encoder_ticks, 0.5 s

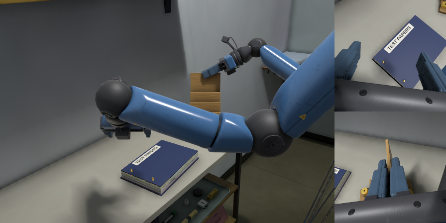R joints 22 -4 121 39 -67 150, 559 -271 1001, 85 29 -45, 25 -96 -14, 9. L joints 17 30 81 45 -100 107, 644 223 975, 29 -64 -71, -93 -37 -5, 94. Torso joints 686. Base. Camera 271 812 1336, 36 -84 -41, -93 -38 -5
2301,2008,3427,2497,1286,3758,9,2237,2388,2975,2557,911,3261,94,686,0,0,2048

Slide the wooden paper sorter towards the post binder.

2241,1950,3486,2366,1363,3886,0,2237,2387,2975,2557,911,3261,94,687,0,0,2048
